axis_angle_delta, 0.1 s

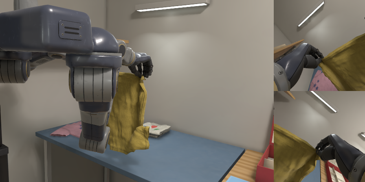R 469 -57 401, 59 11 -80, 80 7 60, 0, tips 18 46 121, 24 58 126, 4 54 125, -13 49 121, -28 51 109. L 452 158 402, 61 -2 -79, -79 -7 -61, 0, tips 14 -51 120, 26 -54 125, 2 -57 127, -13 -49 122, -28 -50 109. Base. Camera -289 -623 484, 78 60 -16, 61 -79 4

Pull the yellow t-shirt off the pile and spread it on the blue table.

right position: 0.2 0.0 -0.1; thumb: 0.2 2.5 -1.4; index: -0.4 -2.2 -0.9; middle: 0.0 -0.9 -0.5; ring: 0.0 0.0 0.0; little: 0.0 0.0 0.0
left position: 0.2 0.0 -0.1; thumb: 0.5 -2.3 -1.3; index: -0.6 1.8 -0.8; middle: 0.2 1.3 -0.6; ring: 0.0 -0.1 0.0; little: 0.0 0.0 0.0
base: -1.6 0.0 0.0
